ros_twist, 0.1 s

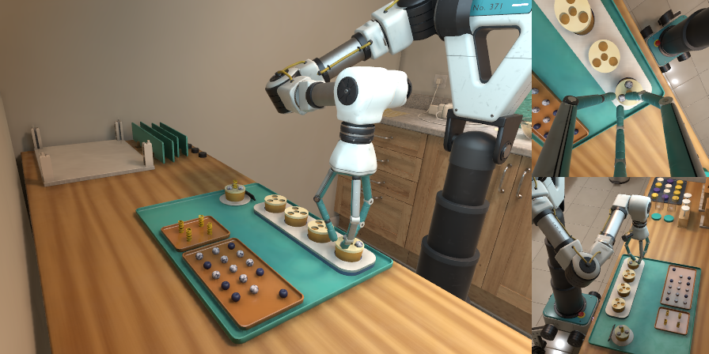R 415 -31 61, 0 0 -100, -44 90 0, 21, tips 0 -17 200, 14 9 200, -15 8 200. Base. Camera 901 370 414, -55 -76 -35, -82 57 4

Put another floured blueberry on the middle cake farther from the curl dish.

twist: {linear: {x: 0.155, y: -0.011, z: 0.029}, angular: {x: 0.00, y: 0.00, z: 0.00}}
gripper: {position: 0.021}
thumb: {thumb_x: 0.000, thumb_y: 0.000, thumb_z: 0.000}
index: {index_x: 0.000, index_y: 0.000, index_z: 0.000}
middle: {middle_x: 0.000, middle_y: 0.000, middle_z: 0.000}
cmd_vel: {linear: {x: 0.000, y: 0.000}, angular: {z: 0.00}}
